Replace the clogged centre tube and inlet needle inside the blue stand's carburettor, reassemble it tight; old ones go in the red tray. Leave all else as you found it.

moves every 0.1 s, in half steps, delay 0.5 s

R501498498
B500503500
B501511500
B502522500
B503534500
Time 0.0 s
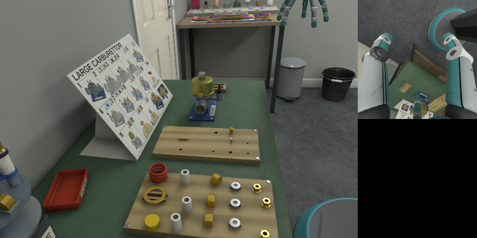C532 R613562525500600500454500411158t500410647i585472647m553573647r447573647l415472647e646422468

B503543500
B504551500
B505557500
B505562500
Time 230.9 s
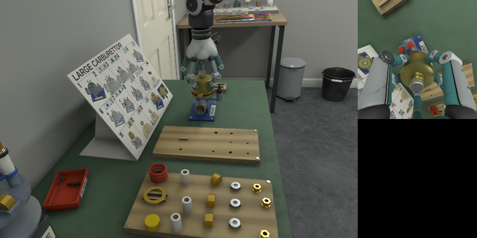C532 R513594464500600500498500400067t500459646i539487646m525534647r476534646l461488646e578482402

R504504498
R503504499
hold
hold
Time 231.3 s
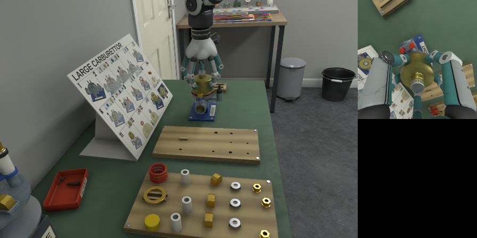C532 R513594464500600500498500400067t500460646i539487646m525534647r476534646l461488646e577482402

hold
hold
R501500498t500512496i486505496m490487495r510487495l514505496
R501502498t500504499i495502499m496495499r504495499l505502499
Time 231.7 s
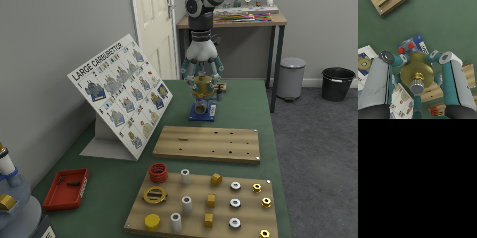C532 R513596464500600500498500400067t500460646i539488646m525534647r476534646l461488646e577483402

R503500499t500499500i501500500m500501500r500501500l499500500
hold
R503500499t500499500m500501500r500501500
R503496499i501500500l499500500
R501490498t500497500i503499500m502502500r498502500l497499500
R501482498t500496500i504499500m503503500r497503500l496499500
R501470498r498503500l497499500
R503462499i501499500m501501500r499501500
R503468499
R503478499
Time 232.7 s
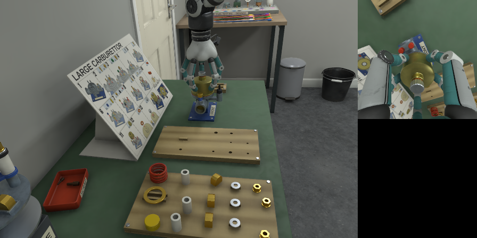C532 R513595464500600500498500400072t500457647i541487647m526536647r474536647l459487646e577483402

hold
hold
hold
hold
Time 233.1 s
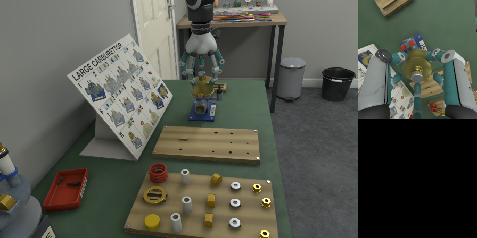C532 R513589464500600501498501400078t500454647i544486647m528538647r472538647l455486647e579480401

R501496498500488500500t500502500i498501500m498498500r501498500l502500500
R501494498500478500500t500505500i495502500m496496500r503496500l505501500
R502494501500474500500t500505500m497496500r503496500
R502496501500472500500t500505500i495501500m497495500r503496500l505501500
R503496499500472500500t500505500i495501500m497495500r503496500l505501500
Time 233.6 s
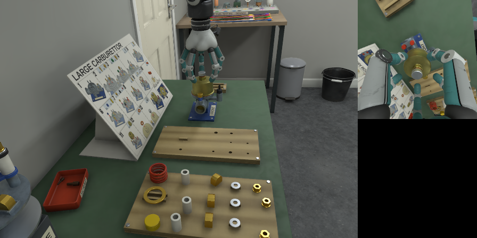C532 R513588464500600500498500400079t500453647i544485647m528538647r472538647l455486647e579480400

R503496499500474500500t500505500i495501500m497495500r503496500l505501500
R503496499500474500500t500505500i495502500m496495500r503496500l504502500
R502496501499472502500t500505500i496502500m496495500r503496500l504502500
R500494500499472502500t500505500i496502500m496495500r503496500l504502500
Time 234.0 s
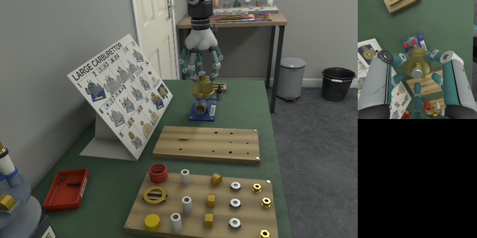C532 R513587464500600500511500401071t500458647i541487647m525535647r474535647l459487646e579479400

R501494498500474500500t500505500i495502500m496495500r503496500l505501500
R501496498500474500500t500505500i495501500m496495500r503496500l505501500
R503496499500476500500t500505500i495501500m496495500r503496500l505501500
R503496499500484500500t500505500i495501500m496495500r503496500l505502500
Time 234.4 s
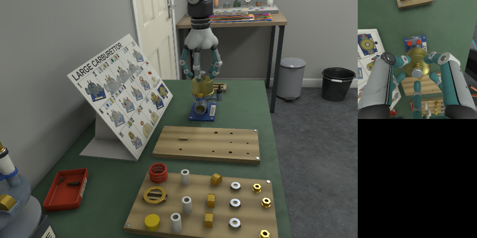C532 R513587464500600500531500405058t500464647i535488647m522530647r478531647l464488646e579479400

Rt500505500i495502500m496495500r503496500l505502500
Rt500505500i495502500m496495500r503496500l505502500
Rt500505500i495502500m496495499r503495500l505502500
Rt500505500i495502500m496495499r503495500l505502500
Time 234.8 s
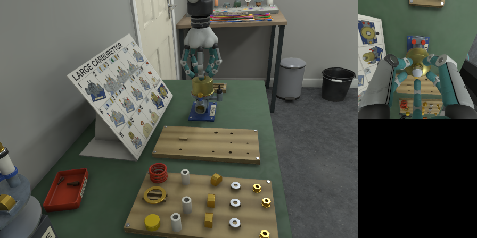C532 R512586464500600500551500414045t500470647i530490647m517524647r481526647l469490647e579479400

Rt500505500i495502500m497495500r503495500l505502500
Rt500505500i495502500m500499500r504495500l505501500
Rt500501500i495502500r504495500l505501500
Rt500500499i494502500r504495499l505502500
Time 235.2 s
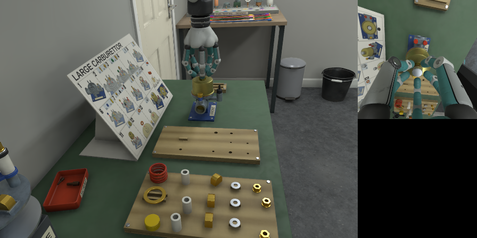C532 R512586464500600500557500418032t500476647i524492647m513518647r484521647l475492647e580479400

R503500499t500502499i498500499m499498499r501498499l501500499
Rt500508497i492502495m495492496r505493495l507502496
Rt500513494i485505490m491487491r509488491l514504491
Rt500515492i481506488m488484489r512484488l518506489
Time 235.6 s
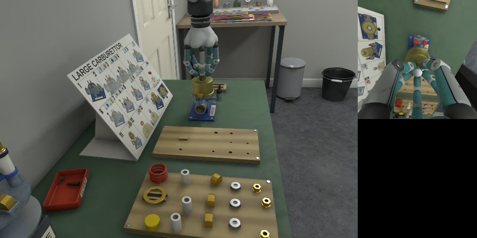C532 R513585464500600500557500418022t500481647i519494647m510515648r488516647l481494647e580479400

hold
Rm489485490
R503498499m490485490
hold
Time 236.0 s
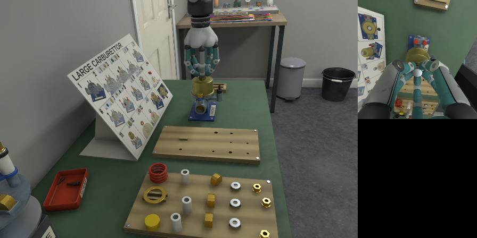C532 R513586464500600500557500418019t500482647i517495647m510514647r490514647l483494647e580479400

hold
R504498500500512500500
R504500500500526500500
R503500499500542500500
R503500499500560500500
R503500499500580500500
R504500500500596500500i483506490l518504490
R504500500500602500500
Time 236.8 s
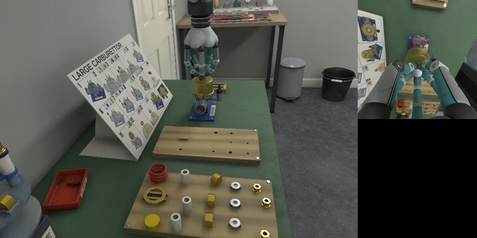C532 R513586464500600500551500414018t500483647i516495646m509514646r490514647l483495646e580479400

R504500500500602500500
R504500500500602500500
R504500500498604499500
R504500500498604499500
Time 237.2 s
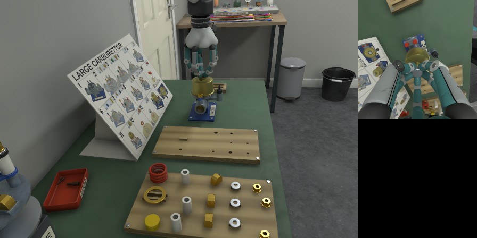C532 R513586464500600500502500400018t500483647i516495646m509514646r490514647l483495646e580479400

R504500500500604500500
R504500500500604500500
R504500500500602500500
R504500500500602500500
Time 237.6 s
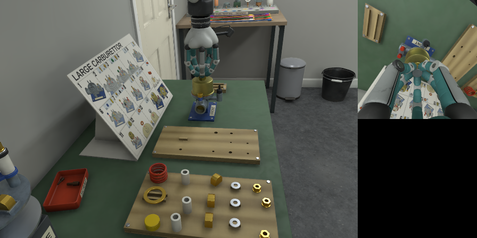C532 R513586464500600500431500428018t500483647i516495646m509514646r490514647l483495646e580479400

R504500500500604500500
R504500500500604500500
R504500500500604500500
R504500500500604500500m488485489r510483489l517503490
